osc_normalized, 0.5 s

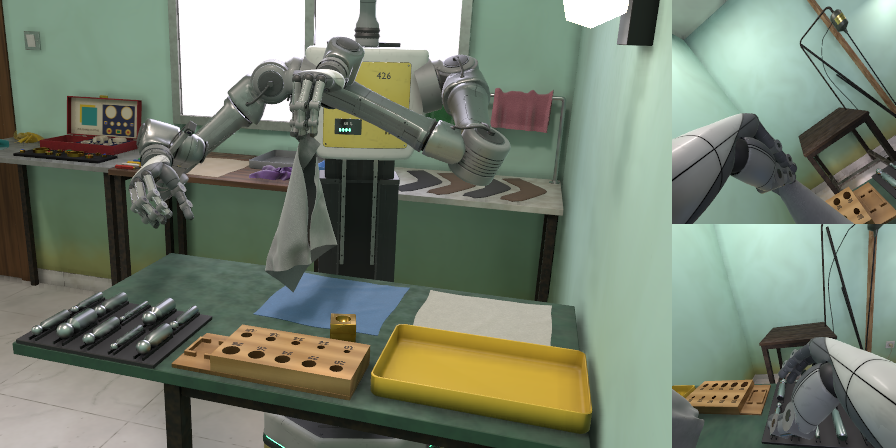R 580 -387 972, 46 57 -68, 86 -48 18, 54, tips 13 16 134, 25 86 136, 7 86 135, -11 86 131. L 623 -154 1140, 50 -17 -85, -81 27 -53, 0, tips 17 -42 135, 25 -50 134, 7 -54 137, -11 -52 132. Base. Camera 1780 -116 1303, -96 3 -28, 2 100 2

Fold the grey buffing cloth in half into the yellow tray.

[0.000, 0.003, -0.001, 0.008, 0.002, 0.000, -0.03, 0.000, 0.000, 0.000, 0.000, 0.000, 0.000, 0.000, 0.000, 0.000, 0.000, 0.000, 0.000, 0.000, 0.000, 0.000, 0.004, 0.001, -0.014, 1.00, 0.000, 0.000, 0.000, 0.000, 0.000, 0.000, 0.000, 0.000, 0.000, 0.000, 0.000, 0.000, 0.000, 0.000, 0.000]
